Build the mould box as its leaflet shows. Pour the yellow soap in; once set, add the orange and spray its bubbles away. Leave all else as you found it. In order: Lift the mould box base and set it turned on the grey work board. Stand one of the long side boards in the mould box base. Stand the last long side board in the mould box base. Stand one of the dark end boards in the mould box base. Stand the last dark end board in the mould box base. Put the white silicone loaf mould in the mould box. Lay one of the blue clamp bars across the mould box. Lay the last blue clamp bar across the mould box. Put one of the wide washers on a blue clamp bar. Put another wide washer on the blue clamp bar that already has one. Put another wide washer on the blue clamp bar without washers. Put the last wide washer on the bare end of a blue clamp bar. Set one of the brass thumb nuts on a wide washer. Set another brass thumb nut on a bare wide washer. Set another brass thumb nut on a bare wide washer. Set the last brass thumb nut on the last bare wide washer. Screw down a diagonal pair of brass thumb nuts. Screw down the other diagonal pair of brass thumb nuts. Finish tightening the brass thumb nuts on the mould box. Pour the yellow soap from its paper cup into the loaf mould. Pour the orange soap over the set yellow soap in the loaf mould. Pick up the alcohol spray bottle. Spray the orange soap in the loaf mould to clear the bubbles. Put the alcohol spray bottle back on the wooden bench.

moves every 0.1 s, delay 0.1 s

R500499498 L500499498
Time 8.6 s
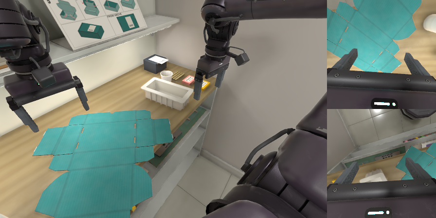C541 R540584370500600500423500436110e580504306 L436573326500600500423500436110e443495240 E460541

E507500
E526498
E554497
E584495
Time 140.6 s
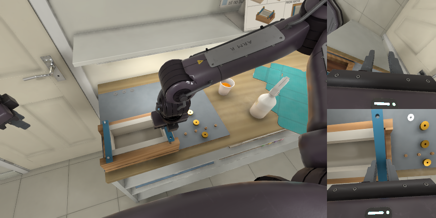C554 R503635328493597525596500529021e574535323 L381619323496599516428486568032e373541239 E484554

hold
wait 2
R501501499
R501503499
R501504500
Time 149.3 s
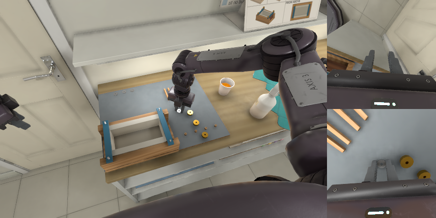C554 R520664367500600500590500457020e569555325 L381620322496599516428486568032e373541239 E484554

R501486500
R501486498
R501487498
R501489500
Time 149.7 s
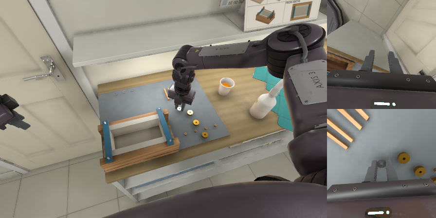C554 R520659367500600500590500457020e571552325 L381619322496599516428486568032e373541239 E484554

hold
R501498499
hold
hold
R500493492501495500500
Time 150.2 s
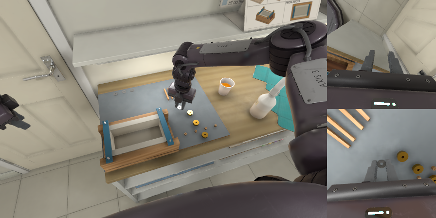C554 R520657367500600500590500457020e571551325 L381619322496599516428486568032e373541239 E484554

R499485484501490499500
R498480474501487499500
R496478465502485499500
R495477459501484499500
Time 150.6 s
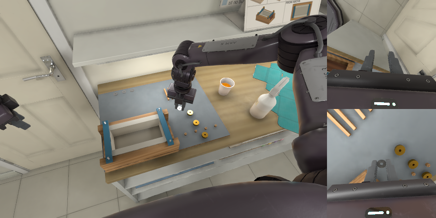C554 R519651360501600502595499469020e575547324 L381620322496599516428486568032e373541239 E484554

R495477456500484499500e510483495
R493477455500485500500
R491478455499486500500
R490479455499485499500
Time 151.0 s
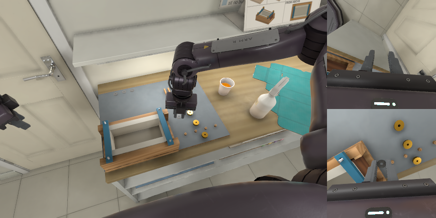C554 R516641342501600504600499493020e580540321 L381619323496599516428486568032e373541239 E484554

R488480456499484500500
R486486458498485500500
R487492462497486500500
R490498472497489500500e487497504
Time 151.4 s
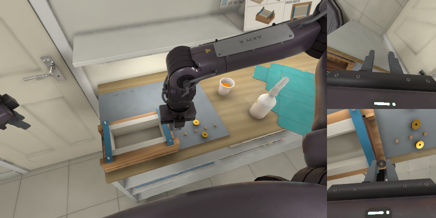C554 R511633323501600503599499516020e578537321 L381620323496599516428486568032e373541239 E484554

R494502482498492501500e490497502
R497502491e495500501
hold
hold
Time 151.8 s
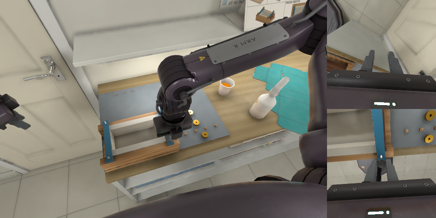C554 R507633314500600500596500529020e575535322 L381620323496599516428486568032e373541239 E484554

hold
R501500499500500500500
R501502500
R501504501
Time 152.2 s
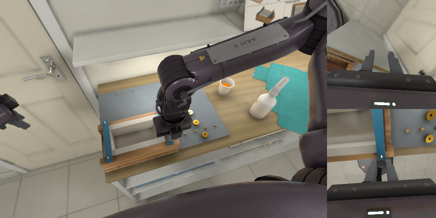C554 R507633314500600500596500529020e575535322 L381619323496599516428486568032e373541239 E484554

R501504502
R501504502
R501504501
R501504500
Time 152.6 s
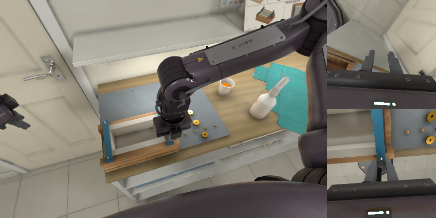C554 R507635315500600500596500529020e574536323 L381619323496599516428486568032e373541239 E484554

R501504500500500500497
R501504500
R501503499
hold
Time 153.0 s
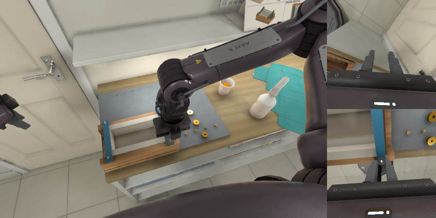C554 R507637316500600500596500529018e574538323 L381619323496599516428486568032e373541239 E484554

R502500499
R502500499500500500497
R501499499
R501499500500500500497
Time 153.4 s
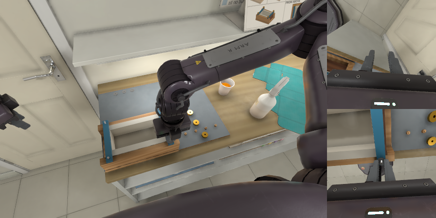C554 R507637316500600500596500529012e574538323 L381619323496599516428486568032e373541239 E484554

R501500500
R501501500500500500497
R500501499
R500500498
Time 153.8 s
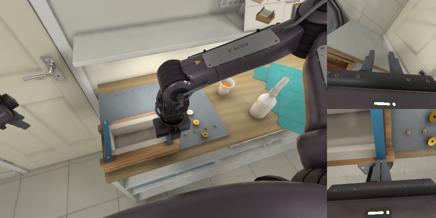C554 R507638316501600500596500529000e573538323 L381619323496599516428486568032e373541239 E484554

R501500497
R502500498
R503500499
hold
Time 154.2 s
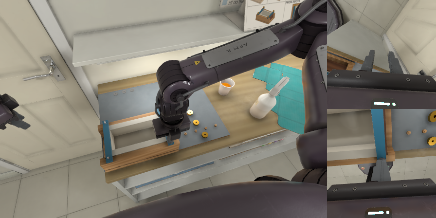C554 R507638316500600500596500529000e573538323 L381619323496599516428486568032e373541239 E484554

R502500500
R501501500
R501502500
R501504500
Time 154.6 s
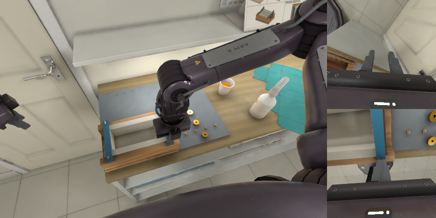C554 R507638316500600500596500529000e574538324 L381619323496599516428486568032e373541239 E484554

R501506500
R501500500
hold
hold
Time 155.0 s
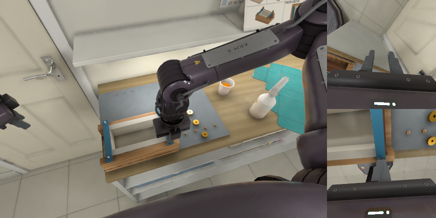C554 R507638316501600500596499529000e573538324 L381619323496599516428486568032e373541240 E484554

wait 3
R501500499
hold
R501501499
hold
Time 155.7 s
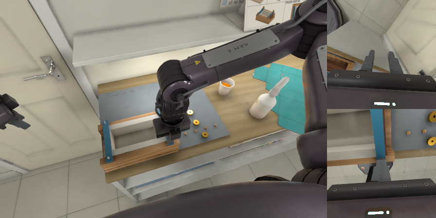C554 R507638316501600500596499529000e573538323 L381619323496599516428486568032e373541239 E484554

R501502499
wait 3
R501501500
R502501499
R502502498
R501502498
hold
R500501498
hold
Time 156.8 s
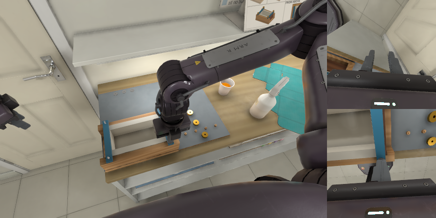C554 R507638316501600500596499529000e573538323 L381619323496599516428486568032e373541239 E484554

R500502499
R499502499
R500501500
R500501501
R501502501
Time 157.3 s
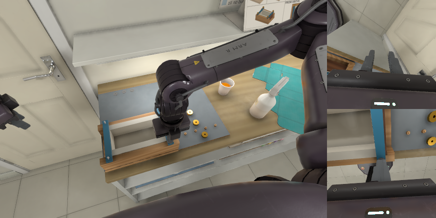C554 R507638316501600500596499529000e573538324 L381619323496599516428486568032e373541240 E484554

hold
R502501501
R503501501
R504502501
